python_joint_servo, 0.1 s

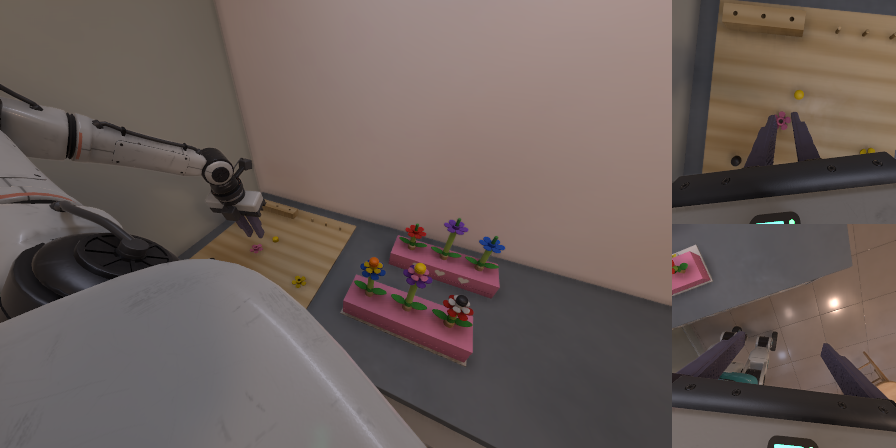R joints -29 130 54 112 128 -92 51, 365 -246 339, 0 0 -100, 0 -100 0, 128. L joints 47 117 -79 110 87 -45 41, 266 630 80, 21 18 -96, 66 -75 0, 25. Torso joints 392. Base. Head 51 40. Camera 123 66 551, 48 60 -64, 78 -63 0
right.servo_j([-0.507, 2.271, 0.949, 1.955, 2.240, -1.600, 0.885])
right.gripper.move(0.128)
left.servo_j([0.819, 2.046, -1.372, 1.914, 1.526, -0.785, 0.714])
left.gripper.move(0.025)
torso.move(0.392)
base.move(0.000, 0.000, 0.000)
head.move(0.891, 0.693)

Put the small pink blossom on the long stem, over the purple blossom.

left.servo_j([0.809, 2.036, -1.406, 1.895, 1.511, -0.749, 0.717])
